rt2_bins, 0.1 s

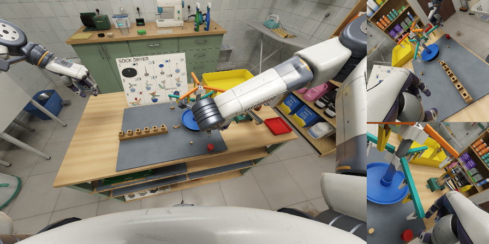R 423 -138 161, -3 -4 -100, 76 -65 0, 15, tips 15 26 124, 15 68 126, 7 44 74, -10 41 66, -22 39 59. L 537 364 282, 0 0 -100, -17 99 0, 14, tips 15 -26 124, 15 -67 125, 6 -43 74, -10 -41 66, -21 -39 60. Camera 126 -3 596, 63 -2 -78, -4 -100 0

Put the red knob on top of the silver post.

0 125 126 112 130 127 119 217 128 128 128 128 128 128 128 128 128 128 128 128 128 128 128 128 128 128 128 128 128 217 128 128 128 128 128 128 128 128 128 128 128 128 128 128 128
